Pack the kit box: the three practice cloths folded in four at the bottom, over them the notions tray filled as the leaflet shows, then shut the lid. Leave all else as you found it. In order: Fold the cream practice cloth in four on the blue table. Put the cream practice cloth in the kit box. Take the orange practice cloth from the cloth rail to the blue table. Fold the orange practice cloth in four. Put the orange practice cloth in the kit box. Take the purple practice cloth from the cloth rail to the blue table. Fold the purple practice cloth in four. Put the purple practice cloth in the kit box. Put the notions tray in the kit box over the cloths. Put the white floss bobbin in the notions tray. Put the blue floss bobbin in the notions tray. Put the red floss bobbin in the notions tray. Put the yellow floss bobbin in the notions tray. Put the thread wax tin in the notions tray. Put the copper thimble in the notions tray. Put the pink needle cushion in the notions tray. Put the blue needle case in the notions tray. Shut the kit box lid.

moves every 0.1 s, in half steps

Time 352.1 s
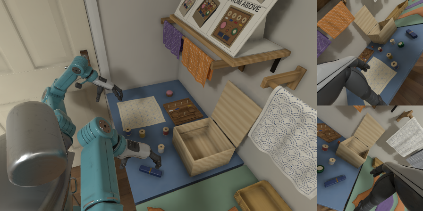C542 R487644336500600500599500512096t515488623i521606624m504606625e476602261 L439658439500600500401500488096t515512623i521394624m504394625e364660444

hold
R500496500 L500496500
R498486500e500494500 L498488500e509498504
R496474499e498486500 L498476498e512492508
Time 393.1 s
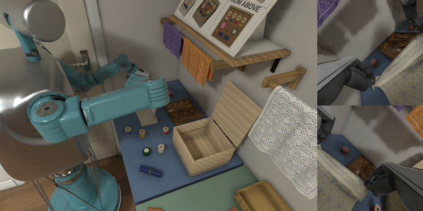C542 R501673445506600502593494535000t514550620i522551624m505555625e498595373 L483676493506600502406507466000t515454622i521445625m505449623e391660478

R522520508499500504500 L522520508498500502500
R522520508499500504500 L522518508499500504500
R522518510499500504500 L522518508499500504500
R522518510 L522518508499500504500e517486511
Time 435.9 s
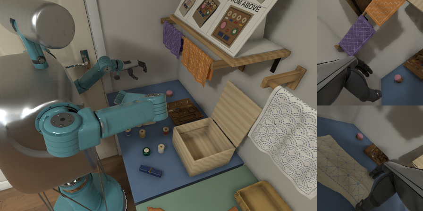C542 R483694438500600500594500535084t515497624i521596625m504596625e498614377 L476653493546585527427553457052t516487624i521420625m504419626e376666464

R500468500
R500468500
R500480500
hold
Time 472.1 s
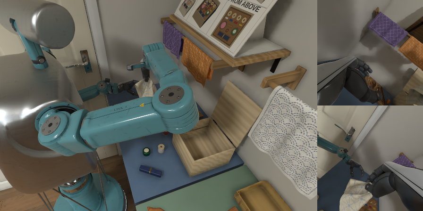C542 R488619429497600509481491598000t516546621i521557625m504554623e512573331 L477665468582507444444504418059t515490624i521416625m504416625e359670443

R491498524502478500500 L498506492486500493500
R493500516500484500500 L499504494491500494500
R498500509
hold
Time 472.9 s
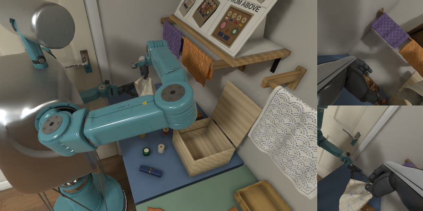C542 R487619433497600509469491595000t516546621i521557625m504554623e513576336 L477666467582500443443501418059t515490624i521416625m504416625e359671441

hold
hold
hold
hold
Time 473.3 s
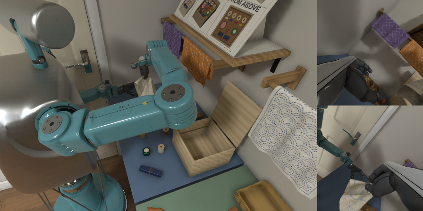C542 R487619433497600509469491595000t516546621i521557625m504554623e513576336 L477666467582500443443501418059t515490624i521416625m504416625e359671441

hold
hold
hold
hold
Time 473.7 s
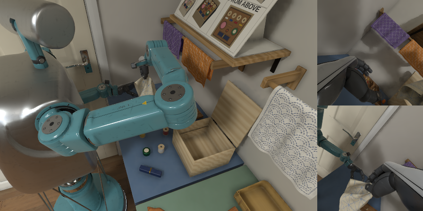C542 R487619433497600509469491595000t516546621i521557625m504554623e513576336 L477666467582500443443501418059t515490624i521416625m504416625e359671441

hold
hold
hold
hold
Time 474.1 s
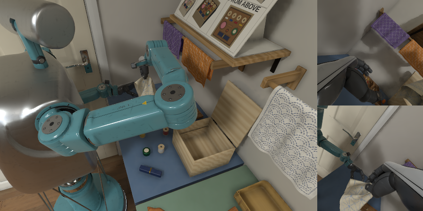C542 R487619433497600509469491595000t516546621i521557625m504554623e513576336 L477666467582500443443501418059t515490624i521416625m504416625e359671441

hold
hold
hold
hold
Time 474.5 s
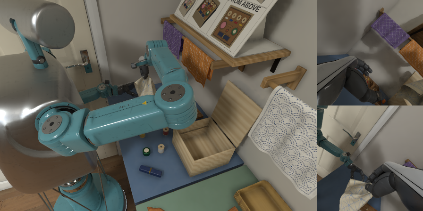C542 R487619433497600509469491595000t516546621i521557625m504554623e513576336 L477666467582500443443501418059t515490624i521416625m504416625e359671441

hold
hold
hold
hold
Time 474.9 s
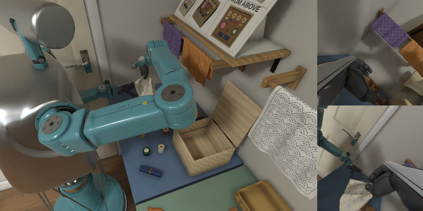C542 R487619433497600509469491595000t516546621i521557625m504554623e513576336 L477666467582500443443501418059t515490624i521416625m504416625e359671441

hold
hold
hold
hold
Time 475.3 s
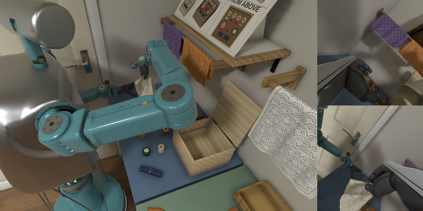C542 R487619433497600509469491595000t516546621i521557625m504554623e513576336 L477666467582500443443501418059t515490624i521416625m504416625e359671441

hold
hold
hold
hold
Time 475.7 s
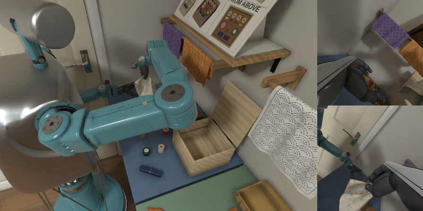C542 R487619433497600509469491595000t516546621i521557625m504554623e513576336 L477666467582500443443501418059t515490624i521416625m504416625e359671441

hold
hold
hold
hold
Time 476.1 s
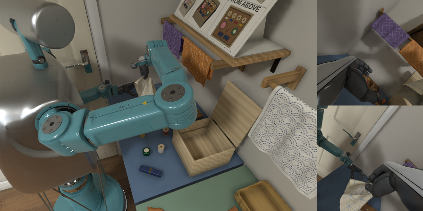C542 R487619433497600509469491595000t516546621i521557625m504554623e513576336 L477666467582500443443501418059t515490624i521416625m504416625e359671441

hold
hold
hold
hold
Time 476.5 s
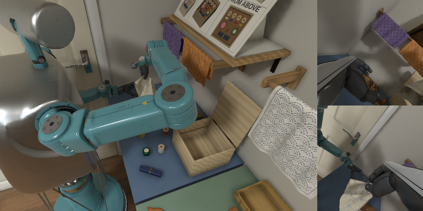C542 R487619433497600509469491595000t516546621i521557625m504554623e513576336 L477666467582500443443501418059t515490624i521416625m504416625e359671441

hold
hold
hold
hold
hold
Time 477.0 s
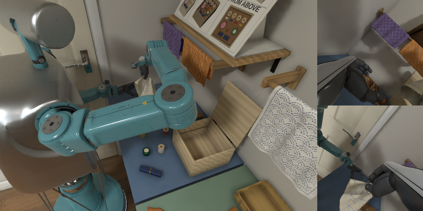C542 R487619433497600509469491595000t516546621i521557625m504554623e513576336 L477666467582500443443501418059t515490624i521416625m504416625e359671441

hold
hold
hold
hold
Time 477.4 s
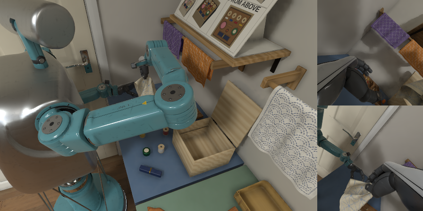C542 R487619433497600509469491595000t516546621i521557625m504554623e513576336 L477666467582500443443501418059t515490624i521416625m504416625e359671441

hold
hold
hold
hold
hold
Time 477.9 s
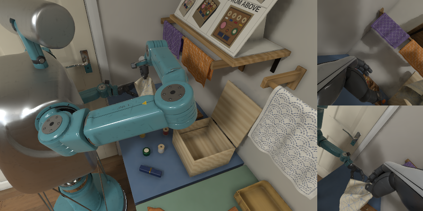C542 R487619433497600509469491595000t516546621i521557625m504554623e513576336 L477666467582500443443501418059t515490624i521416625m504416625e359671441

L509496496498506500500
L518494490498512500500t500498500i500501500
L528492486500518500500t500499500m500501500
L533490481500520500500t500499500i500502500m500502500
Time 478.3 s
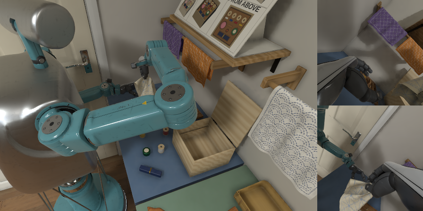C542 R487619433497600509469491595000t516546621i521557625m504554623e513576336 L481665464577500436436500423058t515489624i521417625m504416625e362671445

L534488478500522502500t500495500i500503500
L534488476500524502500t500498500i500502500m500502500
L533490474500522500500t500496500i500503500
L533492474500518500500t500500501i500501500m500502500
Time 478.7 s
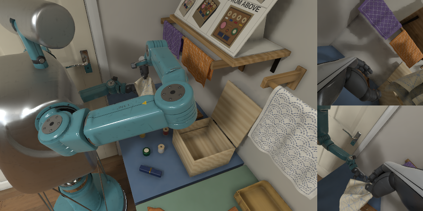C542 R487619433497600509469491595000t516546621i521557625m504554623e513576336 L487662459565500424424500435052t515486624i521420625m504418625e370670451

L533494471500512500500t500501500
L533494471500510500500t500501500m500501500
L530494469500508500500t500499500i500501500m500501500
L528496469500508500500t500499500i500501500
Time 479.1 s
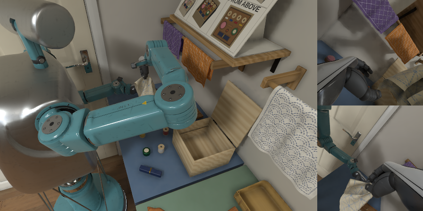C542 R487619433497600509469491595000t516546621i521557625m504554623e513576336 L494661452560500420420500440051t515486625i521420625m504420625e377670453

L521498475500506500500t500495500i500503500m500502500
L514500481t500499500i500501500m500501500
L506498491
Lt500502500i500499500
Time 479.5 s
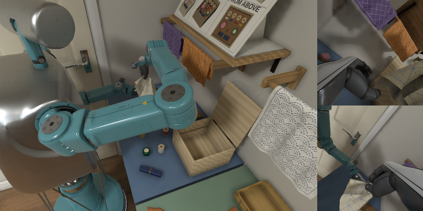C542 R487619433497600509469491595000t516546621i521557625m504554623e513576336 L496661449558500419419500442048t515485625i521422625m504421625e380670452

L500500500
Lt500501500
hold
L502500498
L505500495
L508498490t500499500i500501500m500501500
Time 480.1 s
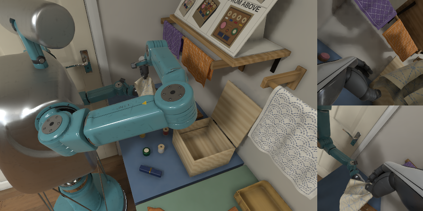C542 R487619433497600509469491595000t516546621i521557625m504554623e513576336 L497661448558500419419500442050t515486625i521421625m504421625e381670452

L511498485
L511498483e506498509
L513498483e505496515
L513498483500502500500t500499500i500501500m500501500
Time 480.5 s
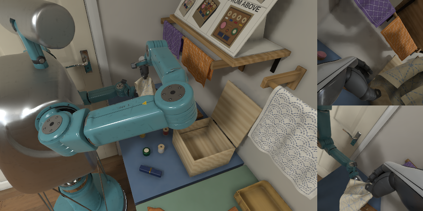C542 R487619433497600509469491595000t516546621i521557625m504554623e513576336 L500661444558500418418500442048t515485625i521422625m504422625e382670453

L512498481
L511500483t500498500i500502500
L508500488t500499500i500501500
L505500493
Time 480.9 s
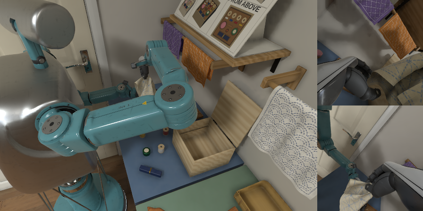C542 R487619433497600509469491595000t516546621i521557625m504554623e513576336 L502660441557500418418500443046t515484625i521423625m504422625e384670452

hold
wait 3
Lt500495500i500505500m500505500
hold
Lt500495500i500505500m500505500
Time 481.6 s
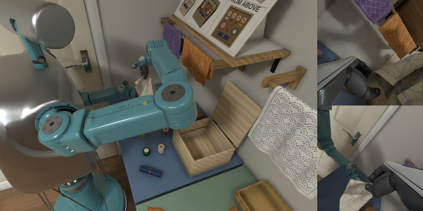C542 R487619433497600509469491595000t516546621i521557625m504554623e513576336 L502660441557500418418500443039t515480625i521427625m504426625e384670452

Lt500496500i500505500m500505500
Lt500496500i500505500m500505500
Lt500495500i500505500m500505500
Lt500495500i500505500m500505500
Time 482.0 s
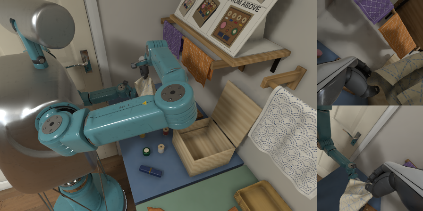C542 R487619433497600509469491595000t516546621i521557625m504554623e513576336 L502660441557500418418500443028t516476625i521433625m504432626e384670452

Lt500495500i500505500m500505500
Lt500495500i500505500m500506500
Lt499495500i500505500m500506500
Lt499495500i500505500m500506500
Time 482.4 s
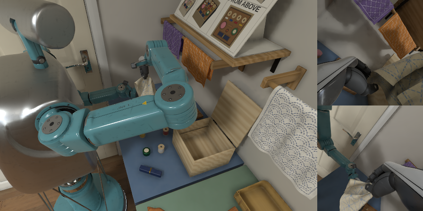C542 R487619433497600509469491595000t516546621i521557625m504554623e513576336 L502660441557500418418500443015t515469625i521439626m504439626e384670452

Lt500495500i500506500m500506500
Lt500494500i500506500m500506500
Lt500494500i500506500m500506500
Lt500494500i500505500m500505500
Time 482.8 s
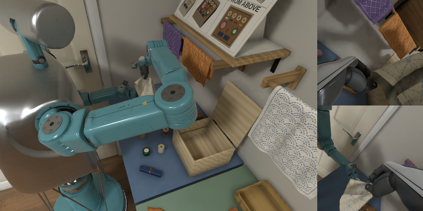C542 R487619433497600509469491595000t516546621i521557625m504554623e513576336 L502660441557500418418500443001t515463625i521446626m504447626e384670452

Lt500494499i500504499
Lt500493499i500506498m500505499
Lt500493499m500505499
Lt501492497i499506498m500503498
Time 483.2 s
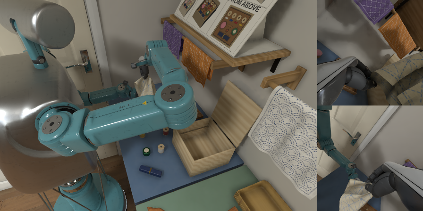C542 R487619433497600509469491595000t516546621i521557625m504554623e513576336 L502660441557500418418500443000t514460626i522448626m504450626e384670452

Lt503476490i498516493m501508495
Lt505464481i497524488m501512492
Lt506461478i496526486m501514492
Li495524487
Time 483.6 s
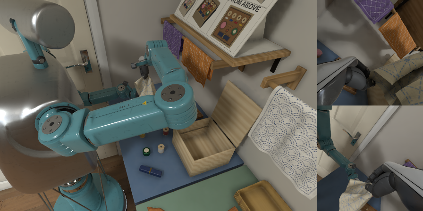C542 R487619432497600509469491595000t516546621i521557625m504554623e513576336 L502660441558499418418500442000t513457624i521451625m504450626e384670451

hold
hold
Li496525486
hold
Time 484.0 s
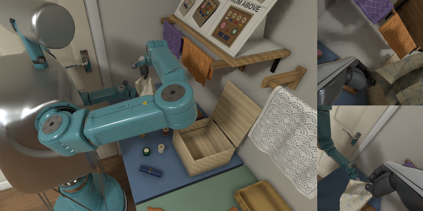C542 R487619432497600509469491595000t516546621i521557625m504554623e513576336 L502660441557500418418500443000t514456624i522450625m504452625e384670452

hold
hold
hold
hold
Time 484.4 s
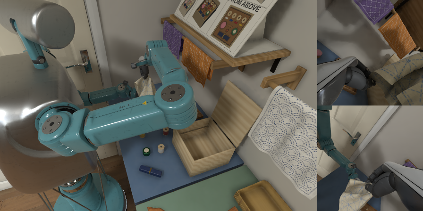C542 R487619433497600509469491595000t516546621i521557625m504554623e513576336 L502660441557500418418500443000t514456624i522450625m504452625e384670452

hold
hold
hold
hold
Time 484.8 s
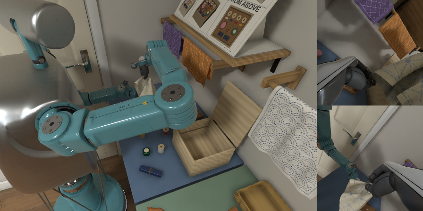C542 R487619433497600509469491595000t516546621i521557625m504554623e513576336 L502660441557500418418500443000t514456624i522450625m504452625e384670452

hold
hold
hold
hold
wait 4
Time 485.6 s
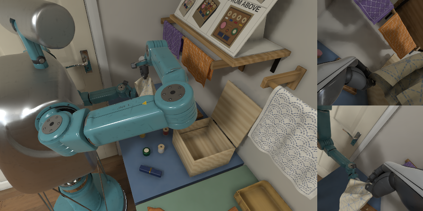C542 R487619433497600509469491595000t516546621i521557625m504554623e513576336 L502660441557500418418500443000t514456624i522450625m504452625e384670452

R501502496 L502492508506498501500
R504504489502500500500 L502482518512496499500
R507506484504500501500e500500473 L502472528518494498500
R508506480506502501500e502504471 L503468534520492496500
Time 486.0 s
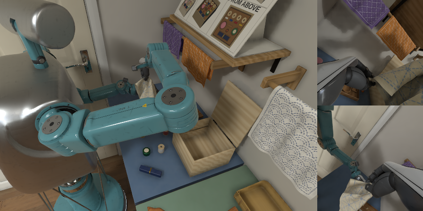C542 R488620430497599511469489594000t516546621i521557625m504554623e513576333 L502656445560507420420506440000t514456624i522450625m504452625e384669455

R508506478506502501500e502510469 L504464536523492495500
R508508480507502503500e504512469 L501464535524492497500e503496512
R509508484507502503500e502512471 L500460529526490497500e504494518
R507508484505502503500 L501460524526490497500
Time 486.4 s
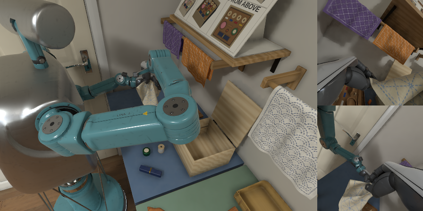C542 R490621426496599516471484594000t516546621i521557624m504554623e514578327 L503649452566519427425519437000t514456624i522450625m504452625e385668459

R508508488505504503500 L500462518526490497500
R506508491506504501500 L497462517526490497500
R505508493506502501500 L497462513525490495500
R505508493507502503500 L496464511525492495500
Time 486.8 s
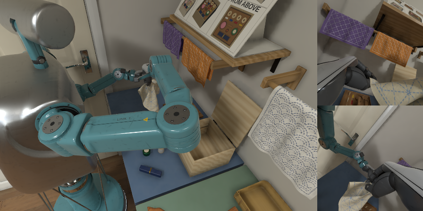C542 R491623425495598520473479594000t516546621i521557624m504554623e514580323 L502642456571529436430533437000t514456624i522450625m504452625e386667460

R505508493507502503500 L498464511526492497500
R505508493507502503500 L498464511526490497500
R505508493507504503500 L498464509526490497500
R505508495508504500500 L497464507526492497500t507465480
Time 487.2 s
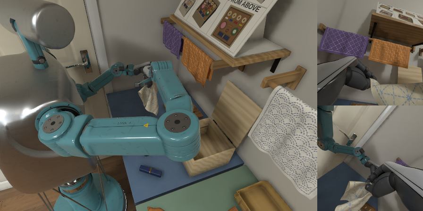C542 R492625423494597525476474594000t516546621i521557624m504554623e514583319 L502634459576539448435547440000t513456624i522450625m504451626e389667460

R505508495508502500500 L497464505526492497500
R503508497507502503500 L497466503525490495500
R503506497507502503500 L498466502525490495500
R505506497507502503500 L498464502528490496500i496526486
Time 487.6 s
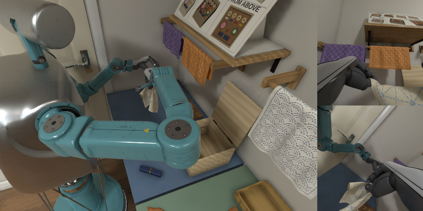C542 R493626423493595530478469592000t516546621i521557624m504554623e514585316 L502627460581545461441560446000t514456624i522450625m504451626e392666460

R506506499506502501500 L498466498526492497500
R506506499506504501500 L498470498526492498500
R504506499507504503500 L499468496526492497500e515492511
R504506501509502502500 L499466494524490497500e510488520
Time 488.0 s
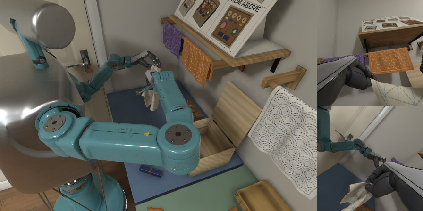C542 R494627423492593535480464591000t516546621i521557624m504554623e514587314 L502621460584549475445571455000t514455623i522450626m504450626e395665461

R505504503508502500500 L497466497524490497500
R505504505506504501500 L497468497526492497500
R505506505507504503500 L499470496525492495500
R506506507507502503500 L499470496526490497500
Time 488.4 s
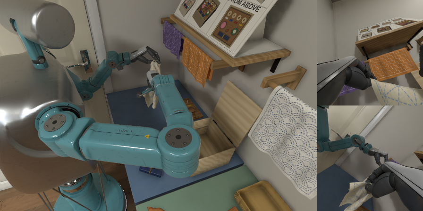C542 R495628424492591540483459590000t516546621i521557624m504554623e514589313 L501614460586549490451580465000t513455623i522450626m504450626e398663464

R506504509506502501500 L499468494526490497500
R506502511508502500500 L499468494526492497500
R506504511508504500500 L499468494526492497500
R506504511506504501500 L497468495526490497500
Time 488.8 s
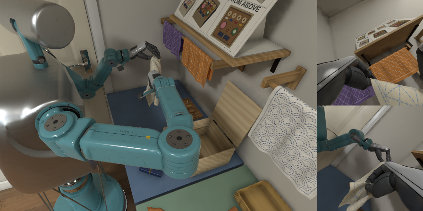C542 R496629427493589545485455588000t516546621i521557624m504554623e514591313 L501607459588548505455586478000t513455623i522450626m504450626e402661465

R505504513507502503500 L499470494525490495500
R505502513509502502500 L499472496525490495500
R506502511506502501500 L499478496522494497500
R504500507504502499500 L499484496514496499500
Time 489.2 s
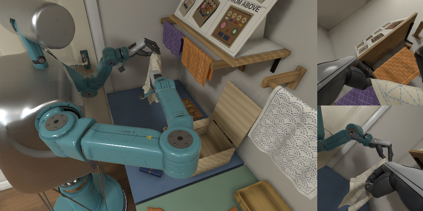C542 R497629429493587549486451586000t516546621i521557624m504554623e514592314 L501601459588543518458590490000t513454623i522450626m504450626e405659465

R501500506 L500490498508498498500
hold
hold
hold
